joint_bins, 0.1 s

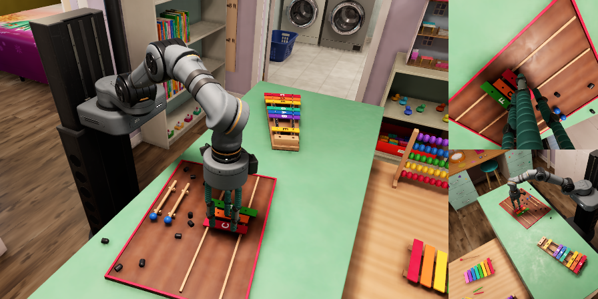R joints 20 6 48 61 -25 83 -63, 632 -265 53, 1 -2 -100, 23 -97 2, 47. Torso joints 700. Base. Camera 877 -764 665, -36 73 -58, 89 46 2

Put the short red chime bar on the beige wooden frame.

122 131 121 144 123 109 143 93 128 128 128 128
